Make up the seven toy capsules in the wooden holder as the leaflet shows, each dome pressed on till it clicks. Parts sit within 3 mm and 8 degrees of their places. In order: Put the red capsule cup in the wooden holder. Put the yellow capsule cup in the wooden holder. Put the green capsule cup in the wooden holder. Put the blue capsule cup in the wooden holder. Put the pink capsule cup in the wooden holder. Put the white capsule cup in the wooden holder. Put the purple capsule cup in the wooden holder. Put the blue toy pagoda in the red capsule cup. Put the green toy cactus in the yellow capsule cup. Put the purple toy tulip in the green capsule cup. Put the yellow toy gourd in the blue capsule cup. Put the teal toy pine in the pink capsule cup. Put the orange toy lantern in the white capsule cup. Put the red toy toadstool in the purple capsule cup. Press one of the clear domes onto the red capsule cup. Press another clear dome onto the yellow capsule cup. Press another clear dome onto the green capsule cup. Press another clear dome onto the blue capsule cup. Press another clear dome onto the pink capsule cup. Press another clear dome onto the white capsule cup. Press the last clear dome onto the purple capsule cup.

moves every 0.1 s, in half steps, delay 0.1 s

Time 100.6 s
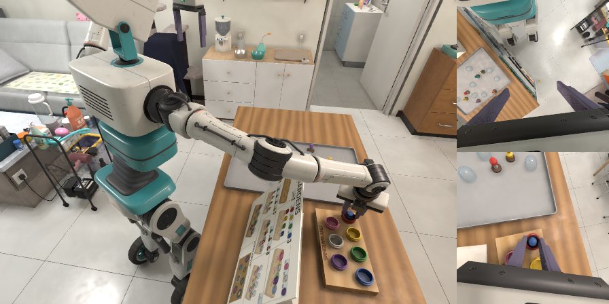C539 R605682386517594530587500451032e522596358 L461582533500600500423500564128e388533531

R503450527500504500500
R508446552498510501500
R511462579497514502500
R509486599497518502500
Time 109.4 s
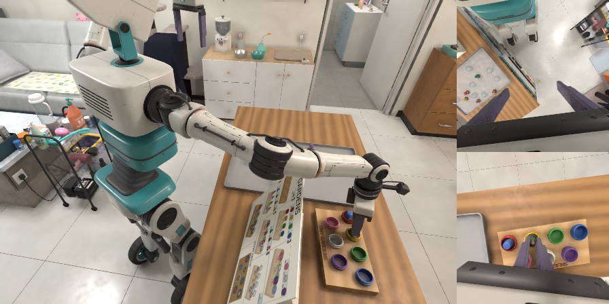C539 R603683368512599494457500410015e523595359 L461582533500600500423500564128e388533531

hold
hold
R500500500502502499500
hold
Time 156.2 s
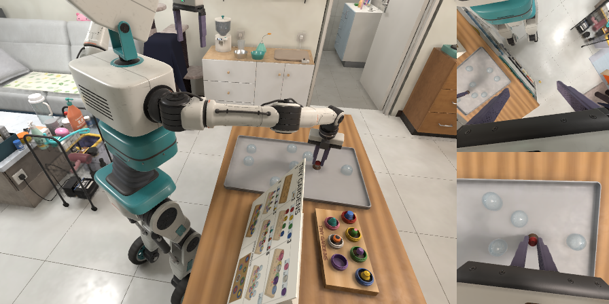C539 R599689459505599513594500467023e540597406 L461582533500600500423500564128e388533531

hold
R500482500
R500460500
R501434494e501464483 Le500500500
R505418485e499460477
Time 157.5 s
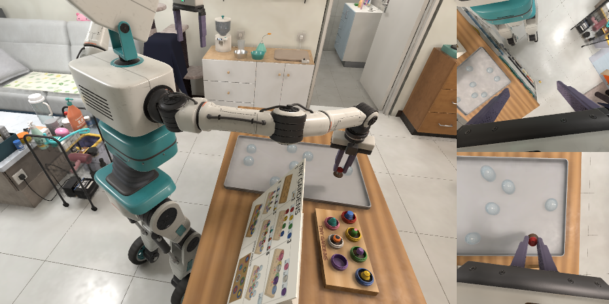C539 R606668420504599514595500467023e535590380 L461582533500600500423500564128e388533531

R498496390
R490496389
R484498391500500500500
R480496392
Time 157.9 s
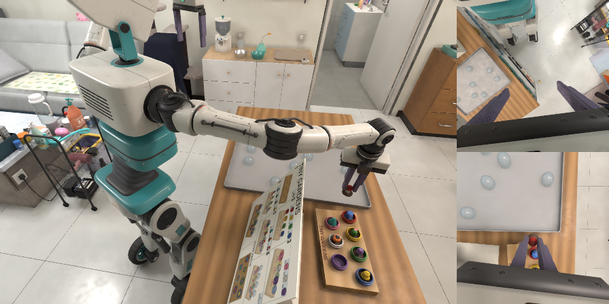C539 R605667396504599514595500468023e529592368 L461582533500600500423500564128e388533531

R474496393
R468498395
R463496398
R458496398500498500500e454524451
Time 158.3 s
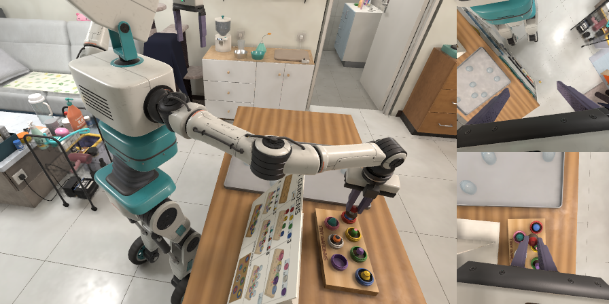C539 R598666372504599514595500468023e520595355 L461582533500600500423500564128e388533531

R452496400e451530453
R448500405
R448506412
R453516423
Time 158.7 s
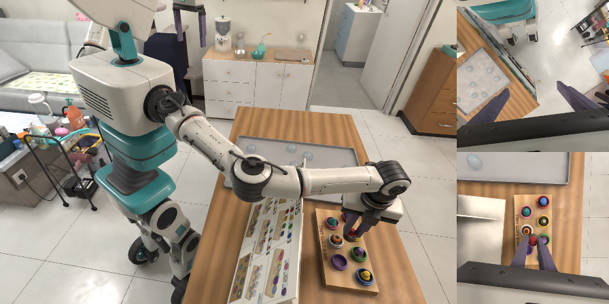C539 R587666351505599514595500469023e509601346 L461582533500600500423500564128e388533531

R470528453
R487532480
R496522493
R499508498
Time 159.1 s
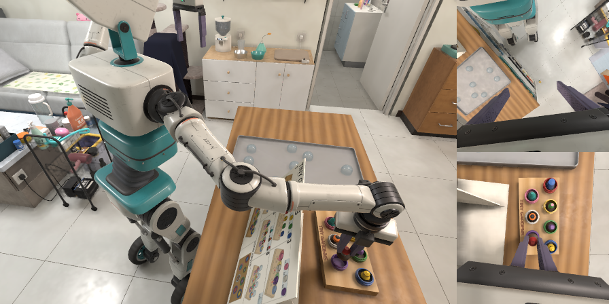C539 R583672345504599514595500469023e505602343 L461582533500600500423500564128e388533531

hold
hold
hold
R501510502e501508502
R501522502e502512503
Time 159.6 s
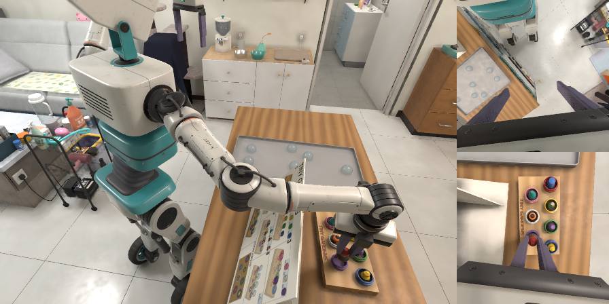C539 R583673345504599514595500469023e505603343 L461582534500600500423500564128e388533531

R503526501
R500528500
R500526500
R500522500
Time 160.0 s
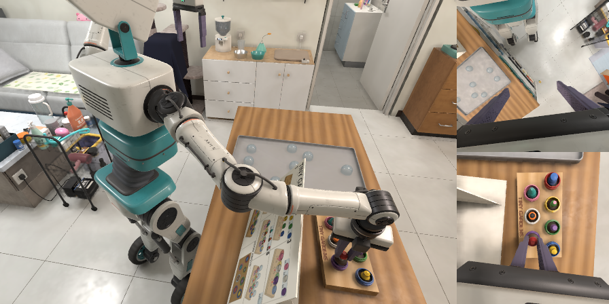C539 R583679345504599514595500469023e506604344 L461582533500600500423500564128e388533531

R500518500
R500516500
R500516500
R500512500
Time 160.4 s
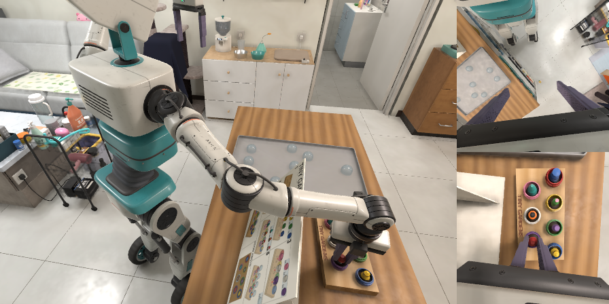C539 R583683345504599514595500469023e506605344 L461582533500600500423500564128e388533531

R500506500
R500502500
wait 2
R500502500500498500514
hold
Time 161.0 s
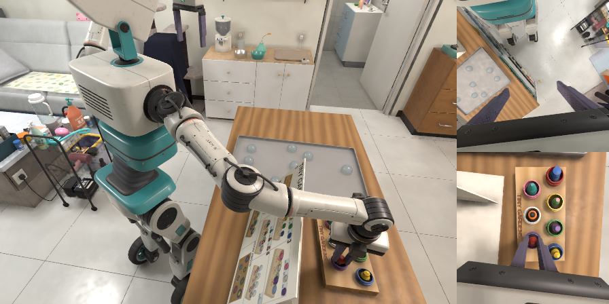C539 R583683345504599514595500469023e506605344 L461582533500600500423500564128e388533531

hold
hold
hold
hold
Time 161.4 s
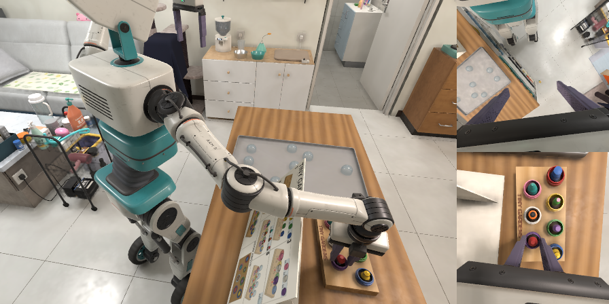C539 R583684345504599514595500470037e506605344 L461582533500600500423500564128e388533531

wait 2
R500482500
R502462503500500500523
R507444522498502501500
R514438543e508490505
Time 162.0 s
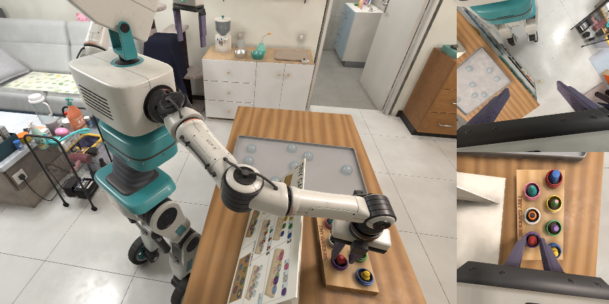C539 R583678345504599514595500470037e506603344 L461582533500600500423500564128e388533531

R523460573500502500500e519492511
R530486595e529488519
R530500605e536488527
R527502609500502500500e538486530
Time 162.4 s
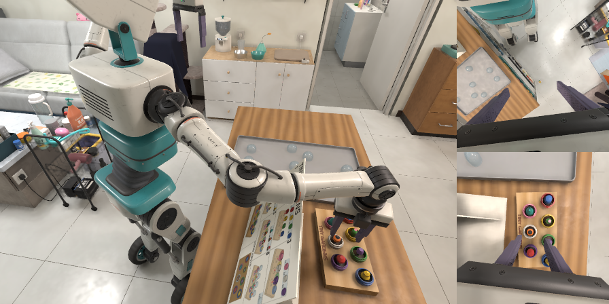C539 R589671363504599513595500468060e512601348 L461582533500600500423500564128e388533531

R523502609e537484531
R520504608500502500500
R516504609502504499500
R513504608
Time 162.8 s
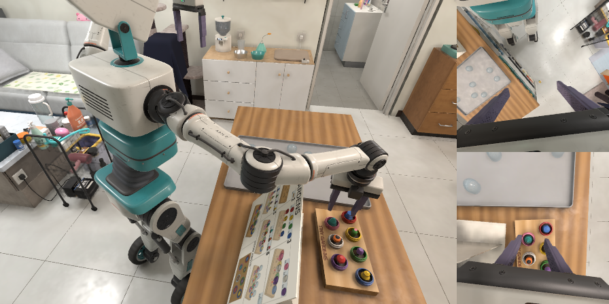C539 R594672387504599512594500467060e520596356 L461582534500600500423500564128e388533531

R508502609
R507502610500502500500
R502502610
R498504611502502499500
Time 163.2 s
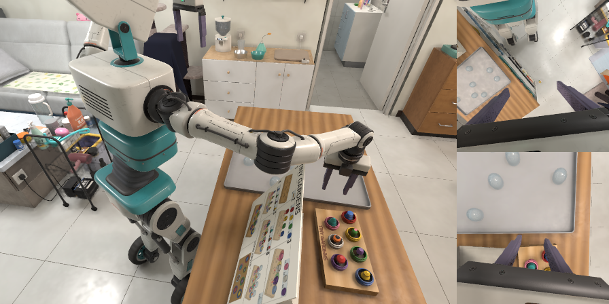C539 R595672411505599512594500465060e529592367 L461582533500600500423500564128e388533531

R494504609502502499500e531482559
R491502608502502499500e531480563
R488500610502502499500
R484504608500502500500
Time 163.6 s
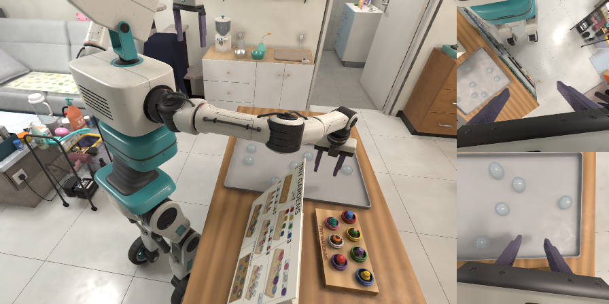C539 R593673435505599513593500463060e535588380 L461582533500600500423500564128e388533531

R480504608500502500500
R477502608502502499500
R473502606502502499500
R469504603501502502500
